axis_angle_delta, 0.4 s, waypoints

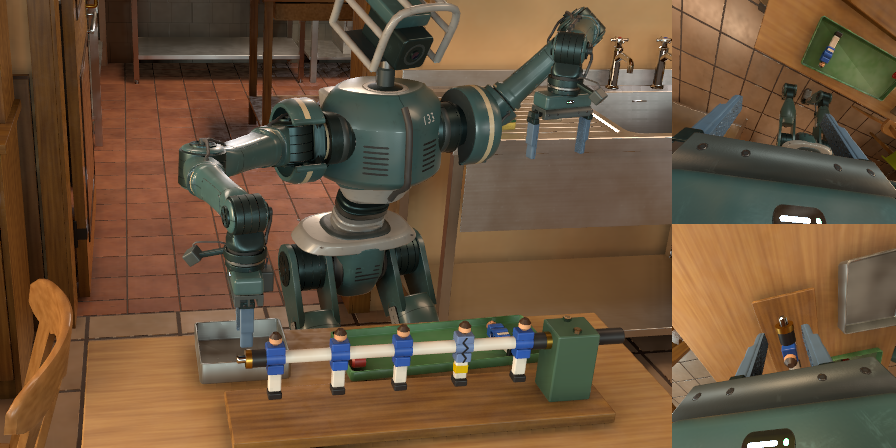R 535 -498 188, 1 0 -100, -98 21 -1, 48. L 345 234 372, 0 0 -100, 0 -100 0, 110. Base. Camera 1870 -972 984, -83 39 -39, 41 91 5

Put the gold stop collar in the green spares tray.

right position: 0.1 0.0 -4.9; rotation: 0.21 0.00 -0.98 0.5
left position: 0.0 0.0 0.0
base: 0.0 0.0 0.0
